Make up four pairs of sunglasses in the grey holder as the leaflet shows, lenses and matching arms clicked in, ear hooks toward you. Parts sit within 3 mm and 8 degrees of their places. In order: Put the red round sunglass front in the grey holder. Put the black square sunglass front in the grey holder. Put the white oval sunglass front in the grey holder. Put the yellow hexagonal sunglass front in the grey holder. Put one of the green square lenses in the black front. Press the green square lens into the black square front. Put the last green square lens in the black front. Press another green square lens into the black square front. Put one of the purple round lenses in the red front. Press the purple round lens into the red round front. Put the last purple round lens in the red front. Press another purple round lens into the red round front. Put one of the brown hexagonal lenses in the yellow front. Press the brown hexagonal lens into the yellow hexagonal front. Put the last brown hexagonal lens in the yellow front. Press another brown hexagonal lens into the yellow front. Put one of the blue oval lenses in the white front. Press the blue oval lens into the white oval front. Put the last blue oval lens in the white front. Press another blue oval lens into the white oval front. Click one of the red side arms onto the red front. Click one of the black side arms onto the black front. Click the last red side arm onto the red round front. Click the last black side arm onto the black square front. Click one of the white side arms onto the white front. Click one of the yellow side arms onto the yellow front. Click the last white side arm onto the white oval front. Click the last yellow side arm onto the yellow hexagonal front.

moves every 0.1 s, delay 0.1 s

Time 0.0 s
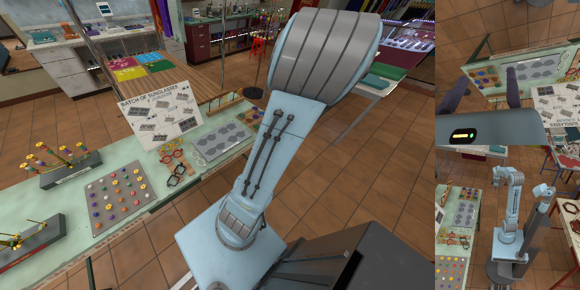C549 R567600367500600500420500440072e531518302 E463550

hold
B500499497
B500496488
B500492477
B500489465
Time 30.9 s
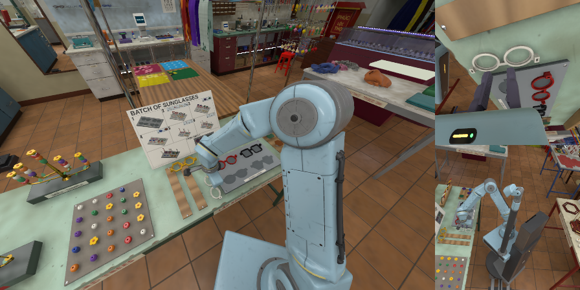C546 R492644335501600500455500589027e537533301 E515546

hold
R500500500500500500500
hold
R500501500
R500507500
R500514501
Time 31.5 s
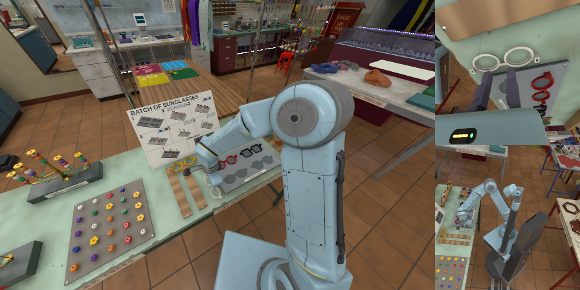C546 R492644335500600500455500590027e536534301 E515546

R500519501
R500519501
R500515500
R500510500
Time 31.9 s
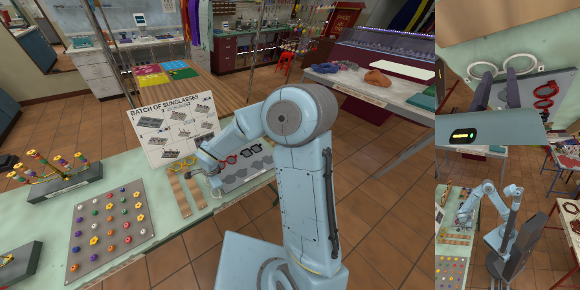C546 R492652336500600500455500589027e533537306 E515546

R500506500
R500502500
hold
hold
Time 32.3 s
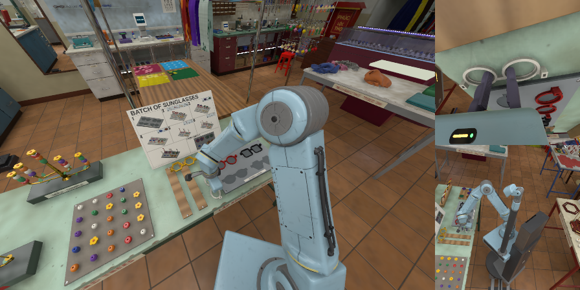C546 R492654336500600500455500589027e532538306 E515546

R500500500500500500473
hold
hold
hold
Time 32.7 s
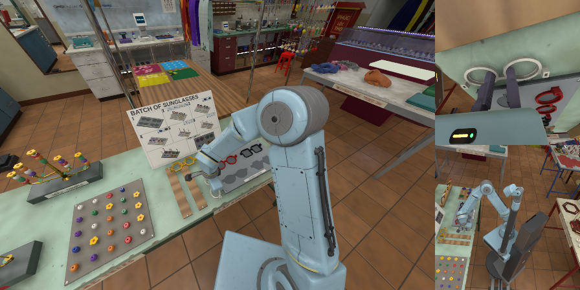C546 R492654335500600500455500589022e532538306 E515546

hold
hold
R500495500
R500489500
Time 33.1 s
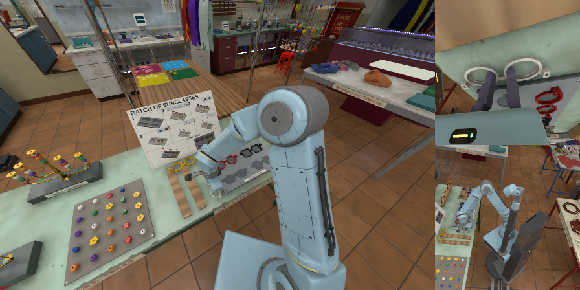C546 R492654335500600500455500589021e533538306 E515546

R503483501500496500500
R506482502500490500500
R512488503500481500500
R516496505500473500500
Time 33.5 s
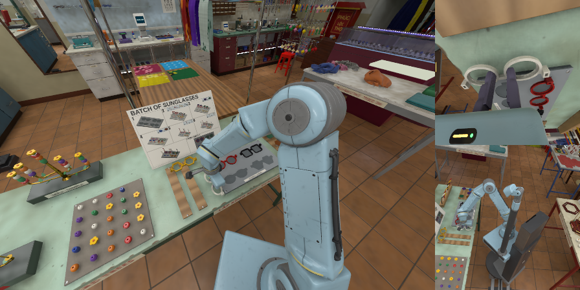C546 R494647336500600500446500584021e536535303 E515546

R518501506500470500500
R519501506500469500500e522503507
R519501505500468500500e523503507
R519501506500468500500e521503506
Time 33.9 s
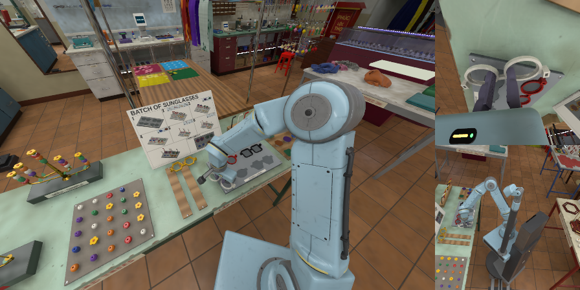C546 R503647339500600500411500546021e547536306 E515546

R519501506500469499500e520503504
R519501506500469499500
R518501505500469500500
R518500505501469500500
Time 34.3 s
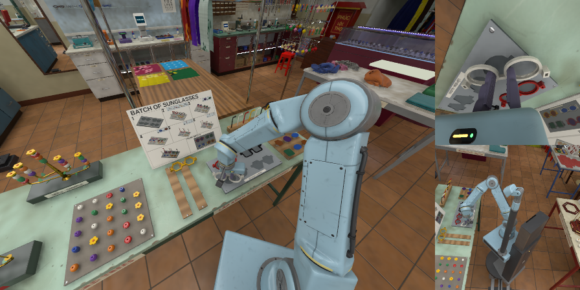C546 R511647341500600499400500500021e556537307 E515546

R519500506501469500500
R518501506500470500500
R514501504500477500500
R509500502500484500500
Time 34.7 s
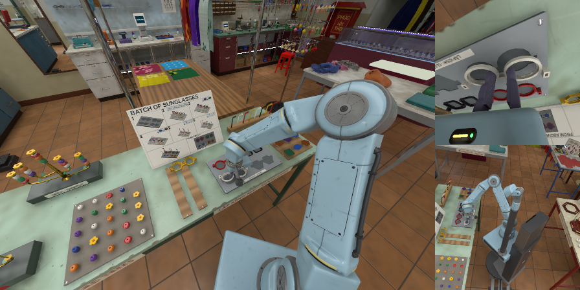C546 R519647343500600500409500459021e564538308 E515546

R504500501500492500500
hold
hold
hold
hold
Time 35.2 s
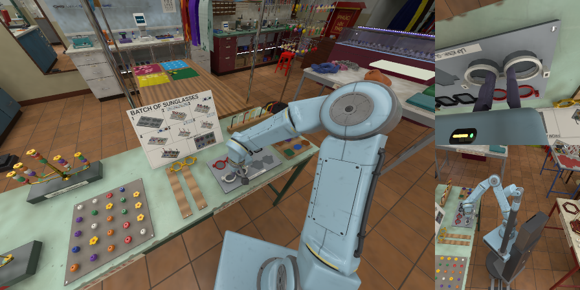C546 R520647343500600500412500453021e565538308 E515546

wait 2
R501503500
R501506500
R501508500
R501510500499500499500e501506509
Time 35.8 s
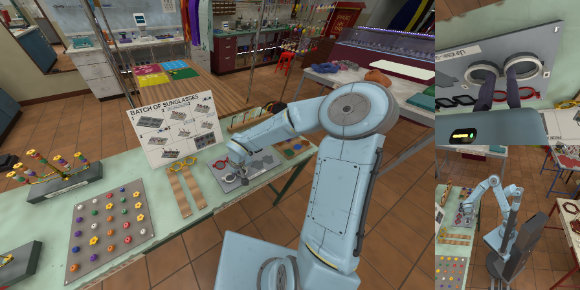C546 R520650344500600500412500452021e565539309 E515546

R500509500
R500506501
R500502500
hold
